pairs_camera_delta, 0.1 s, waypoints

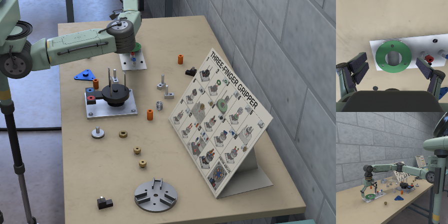R -158 -294 2301, -3 81 58, 9 58 -81, 115. Base. Camera 1139, 3 -81 -58

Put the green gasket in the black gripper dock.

position x=-3 y=+9 z=+3 | base forward=+0 left=+0 turn_left=+0.0
